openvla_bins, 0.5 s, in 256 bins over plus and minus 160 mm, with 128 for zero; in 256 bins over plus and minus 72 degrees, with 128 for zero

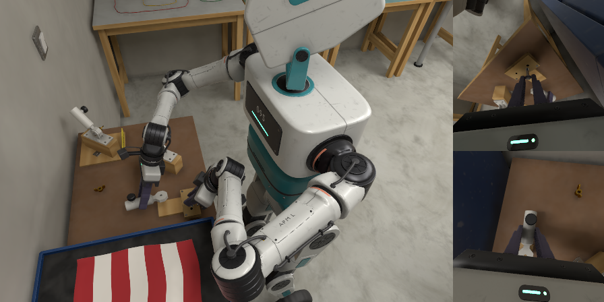R -273 163 1045, -28 81 52, -30 -58 76, 31. L -117 155 1032, -49 39 78, -37 71 -59, 18. Base. Camera 944, 0 -67 -74

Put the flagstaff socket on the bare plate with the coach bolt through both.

111 64 126 94 120 116 0 128 114 121 147 138 101 0 128 128 128
